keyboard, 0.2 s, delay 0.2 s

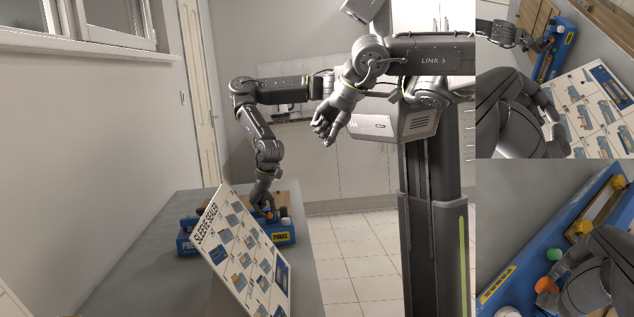R 43 431 1334, 37 91 17, -93 38 1, 5, tips 12 27 104, 13 51 106, 5 38 52, -9 36 47, -18 35 43. L 162 167 919, -53 82 -22, 9 -21 -97, 0, tips 15 -31 91, 16 -48 92, 6 -37 62, -8 -34 56, -18 -33 50. Base. Camera 535, -2 18 98, 99 13 0

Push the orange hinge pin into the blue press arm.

R> w1 x5
